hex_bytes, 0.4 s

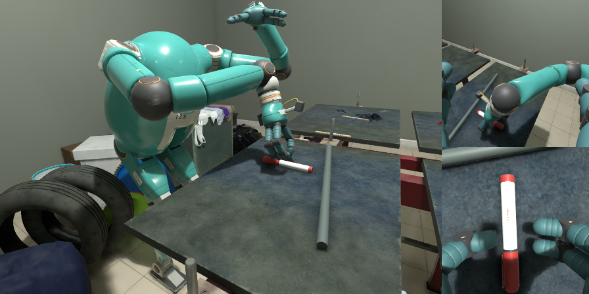R 167 250 598, 25 90 -37, -58 -17 -80, 33, tips 0 -26 130, 12 25 130, -12 25 130. L 105 -102 786, -11 23 -97, -99 -2 11, 126, tips 0 75 145, 12 -74 147, -12 -74 147. Camera 280, -1 34 94, 100 3 0

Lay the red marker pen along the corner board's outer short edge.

7DD7FE84780C8057E6BD0800800800800800800800800800800801801800800800000800800800800800800800800800
